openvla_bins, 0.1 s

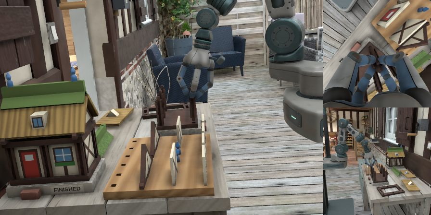R 109 -52 1346, -19 97 18, -98 -20 3, 17, tips 0 -18 156, 17 0 156, 0 18 156, -17 0 156. Base. Camera 460, -10 -96 -25

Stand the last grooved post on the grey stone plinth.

128 132 129 128 128 128 3 128 128 128 128 128 128 128 128 128 128 128 128 128 128 128
